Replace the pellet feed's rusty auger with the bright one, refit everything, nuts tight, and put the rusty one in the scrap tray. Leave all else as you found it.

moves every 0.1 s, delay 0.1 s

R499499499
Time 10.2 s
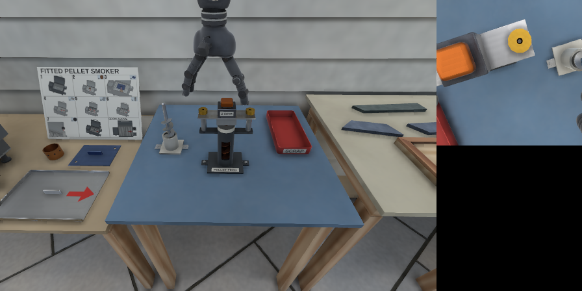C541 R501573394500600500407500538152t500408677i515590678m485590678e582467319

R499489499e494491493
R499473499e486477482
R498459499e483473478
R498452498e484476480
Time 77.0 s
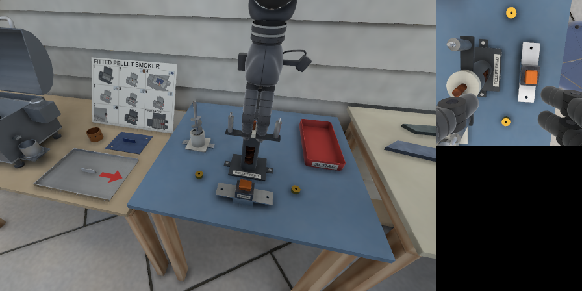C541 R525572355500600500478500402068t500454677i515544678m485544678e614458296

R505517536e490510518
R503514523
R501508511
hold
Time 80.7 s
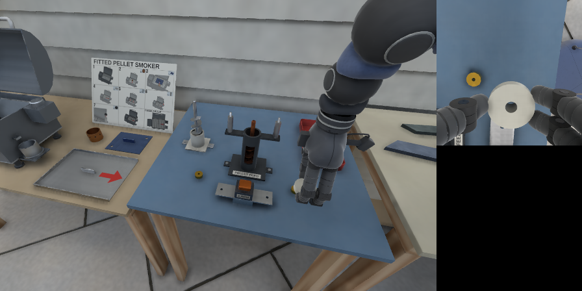C541 R557606331500600500478500402043t500467676i515533678m485532678e646476286

R502536495e505524518
R499522498
R499509499
R499501499501500500500
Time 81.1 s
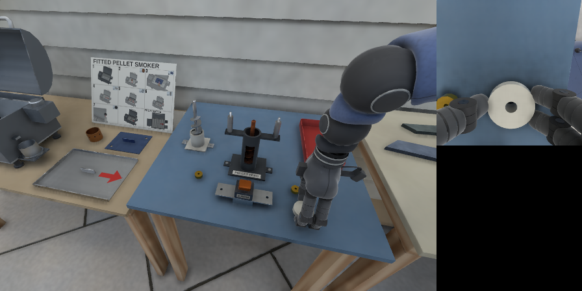C541 R558622328500600500478500402043t500467676i515533678m485532678e648485293

hold
hold
R499500500t500509498i500493498m500493498
Rt500503500i500498500m500498500
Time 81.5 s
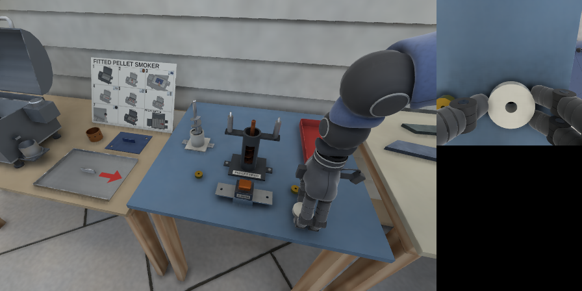C541 R559623328500600501478501402043t500467676i515533678m485532678e648486293

Rt500499500i500501500m500501500
R499497499t500498500i500502500m500502500
R499491499t500497500i500503500m500504500
R499485499t500496500i500504500m500504500
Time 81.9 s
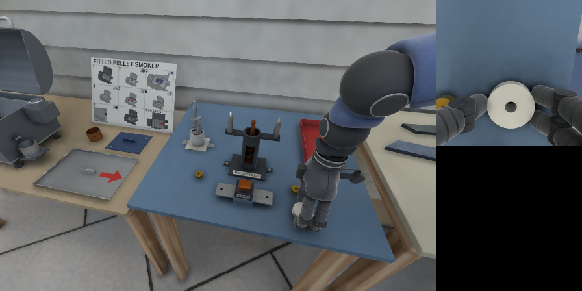C541 R559623328500600500478500402047t500465677i515534678m485534678e648486293

R498484500t500494500i500506500m500506500
R498487500
R499492500
hold
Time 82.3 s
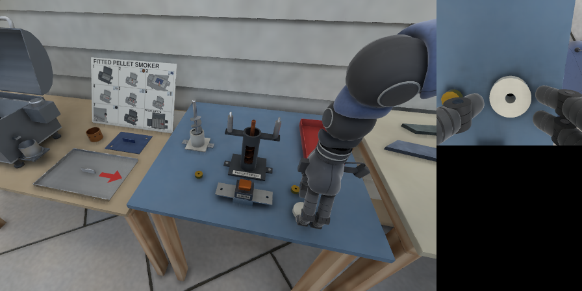C541 R559618328500600501478501402057t500459677i515539678m485539678e648483290

hold
hold
R498480500t500508500i500491500m500492500e499488488
R497459501t500512500i500488500m500488500e498476476
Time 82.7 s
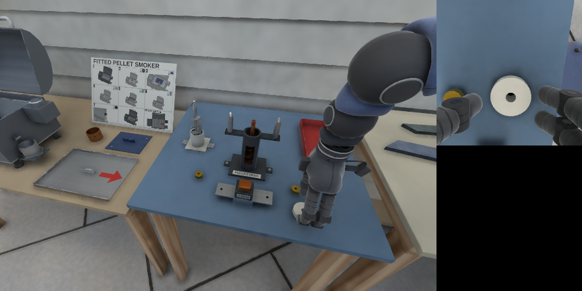C541 R559617328500600501478500402059t500458677i515540678m485540678e648482290

R494443505t500512500i500488500m500488500e495470471
R491438510t500507500i500494500m500494500e492471474
R487439518t500504499i500497499e486473482
R482445525t500503500i500497500m500497500e479475492
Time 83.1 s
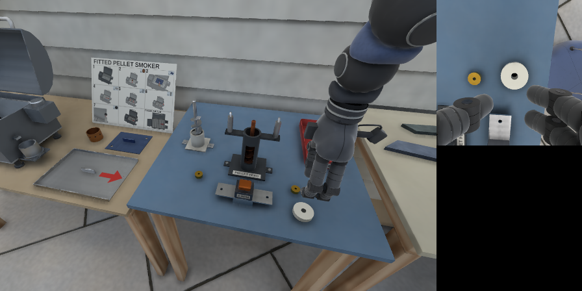C541 R556593331500600501478501402035t500471677i515528678m485529678e646470279

R476453534i500498500m500498500
R471461542t500506499i500495499m500495499
R466472549t500501500i500499500m500499500
R464483552t500505499i500496499m500496499e456492533
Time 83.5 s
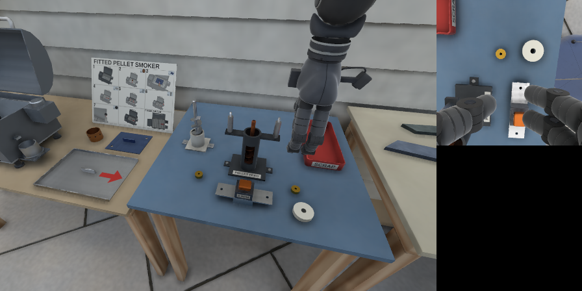C541 R547574346500600500478500402027t500475676i515525677m485526678e634461280

R464493552t500499501i500499501m500499501
R466499548t500503500i500498500m500498500
R474503538t500498501i500501501m500500501
R483504525
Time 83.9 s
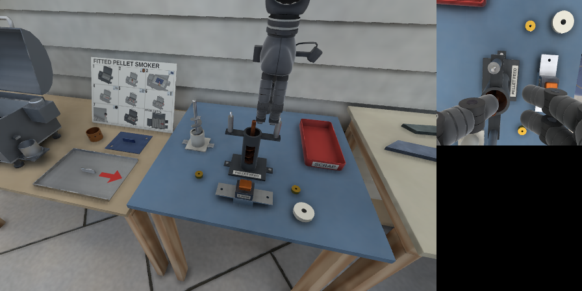C541 R533572367500600500478500402024t500477676i515523678m485524678e616459295

R491502512i500501500
hold
Rt500499500
hold
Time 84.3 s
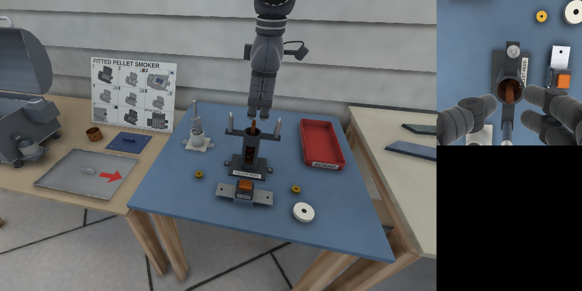C541 R530573372500600500478500402026t500475677i515524678m485524678e611460300

R499501500t500505500i500496500m500495500
R499509501i500495500m500494500
R499518500t500505500m500494500e500508509
R498523500t500505500i500495500m500494500
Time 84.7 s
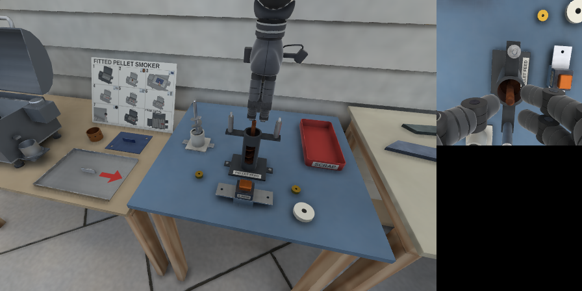C541 R530574372500600501478501402020t500478677i515522678m485521678e611461300

R498522500500500500500t500505500i500495500m500494500
R499516500t500505500i500495500m500494500
R499508499t500505500i500495500m500494500
Rt500505500i500495500m500494500
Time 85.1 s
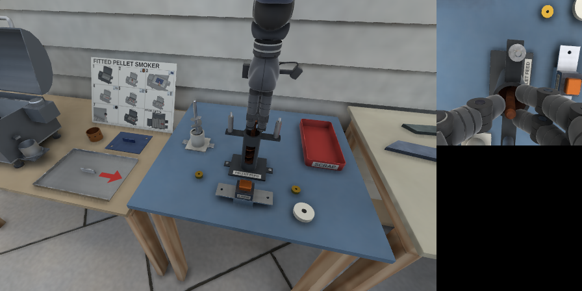C541 R530584372500600500478500402007t500485677i515515678m485513679e612465304

Rt500501500i500495500m500499499
Ri500495500
Ri500495500
Rt500505498i500498499m500495499
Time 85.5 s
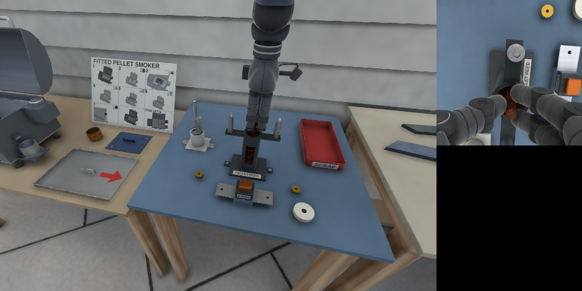C541 R530584372500600500478500402003t500486677i515510678m485513678e612465305

Rt500512495i500494497m500490497
Rt500519491i500490494m500484494
Rt500519491i500489495m500483493
Rm500482492
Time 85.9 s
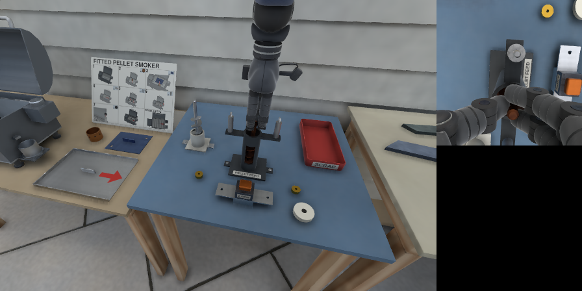C541 R530584372500600500478500402000t500490676i515503675m485512678e612465305

hold
hold
hold
R499483499
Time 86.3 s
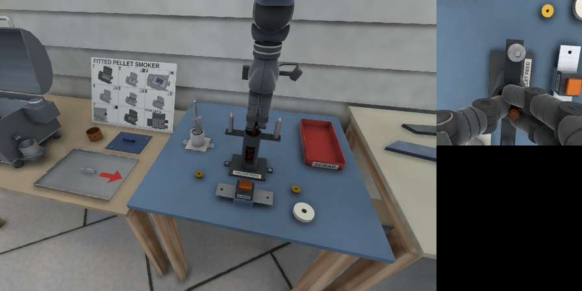C541 R530584372500600500478500402000t500490676i515502674m485512678e612466305

R499465499
R499449499e491476479
R498441499e487473476
R498437499e485473476
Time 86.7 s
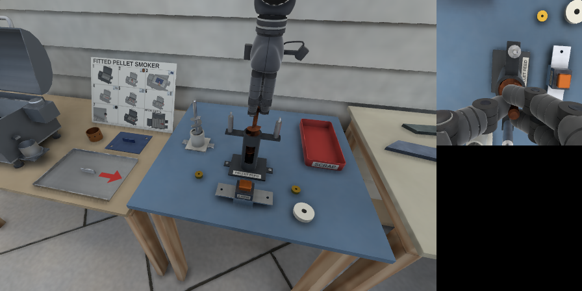C541 R530570372500600500478500402000t500490676i515502674m485512678e611460299

R498441499e484475478
R501449501499503500500t500513493m500491496e486480481
R506462505500506500500i500493497e487481480
R521483513500510501500e498489484
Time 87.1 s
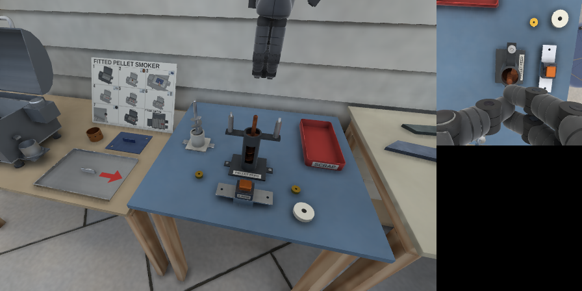C541 R531546373499600500475500403000t500495674i515503675m485503675e605449289

R536501521501514502500e516504495
R548516528502518503500e533519505
R553523531502521504500e539525509
R554525531503522503500t500511495i500494498m500492497e538527509
